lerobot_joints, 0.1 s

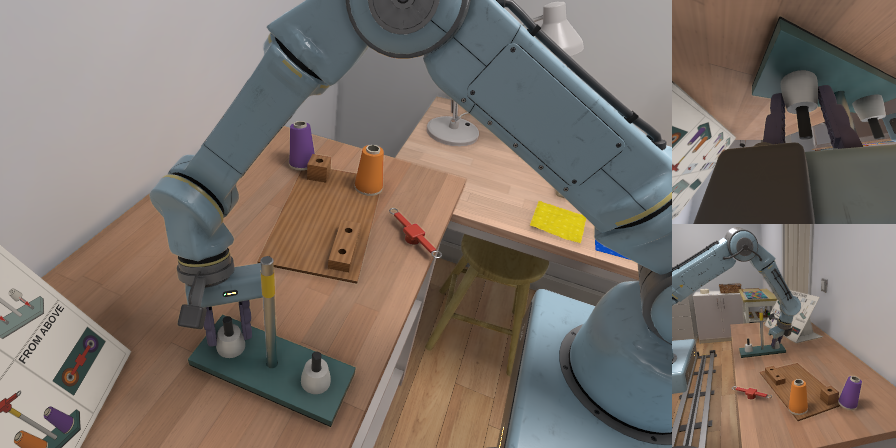R joints -2 52 14 95 -4 51 41, 561 157 41, -22 26 -94, -76 -65 0, 34. Torso joints 512. Camera 279 464 587, 28 -70 -65, -91 -41 6
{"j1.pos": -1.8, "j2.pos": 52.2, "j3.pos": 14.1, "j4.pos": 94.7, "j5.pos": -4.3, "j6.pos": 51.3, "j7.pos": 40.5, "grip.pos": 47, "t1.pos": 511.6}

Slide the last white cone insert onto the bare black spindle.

{"j1.pos": -1.8, "j2.pos": 52.3, "j3.pos": 14.1, "j4.pos": 94.7, "j5.pos": -4.3, "j6.pos": 51.3, "j7.pos": 40.6, "grip.pos": 66, "t1.pos": 511.5}
